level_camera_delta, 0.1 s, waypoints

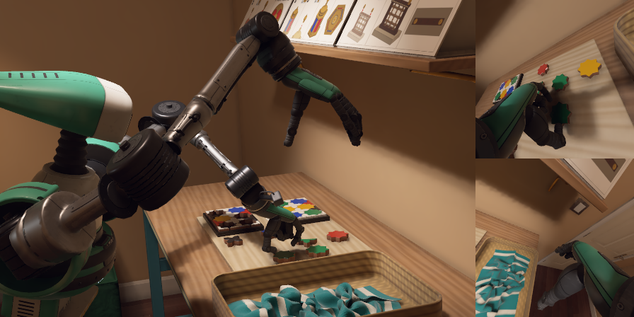R 135 248 1185, 0 100 0, 100 0 -7, 96, tips 15 -12 123, 21 106 124, 4 106 125, -13 107 122, -28 104 102. L 76 600 1559, 0 100 0, -78 0 -62, 32, tips 16 -15 108, 16 -79 109, 6 -44 74, -10 -40 66, -22 -39 59. Base. Camera 636, -1 23 97, 100 6 0

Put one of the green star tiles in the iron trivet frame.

R500501500500500500500 L500506501500500500501t500500500i500500500m500500500r500499499l501500500 B500500500
